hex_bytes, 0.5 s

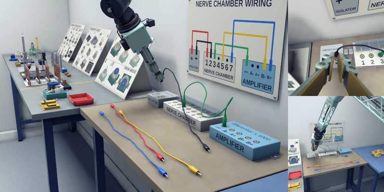R 52 268 1275, 43 83 36, 28 26 -92, 10. Camera 405, 0 27 96, 100 1 0

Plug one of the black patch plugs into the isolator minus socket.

74A7C89B86A49044D1FF4
